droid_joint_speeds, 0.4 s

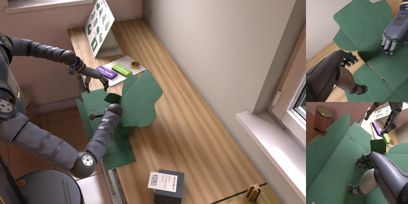R joints 50 31 -71 91 78 -56 -37, 483 -26 837, 1 1 -100, 8 100 1, 62, tips 15 9 124, 21 87 126, 4 85 125, -13 87 121, -27 89 109. L joints 25 53 -42 126 35 -63 46, 470 166 920, 5 -18 -98, -97 24 -9, 75, tips 15 -2 124, 21 -92 126, 4 -92 125, -12 -92 122, -27 -91 109. Torso joints 737. Base. Camera 281 -1020 1945, 29 67 -69, 93 -37 4

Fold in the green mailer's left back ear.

[0.00, 0.00, 0.00, 0.00, 0.00, 0.00, 0.00, 0.34, 0.000, 0.000, 0.000, 0.000, 0.000, 0.000, 0.000, 0.000, 0.000, 0.000, 0.000, 0.000, 0.000, 0.000, 0.000, 0.44, 0.00, -0.23, -0.31, 0.81, 0.28, -1.20, 0.56, 0.000, -0.044, 0.000, -0.001, 0.044, 0.002, 0.001, 0.046, 0.000, 0.000, 0.045, 0.000, 0.000, 0.035, 0.004, 0.000, 0.000, 0.000, 0.000]
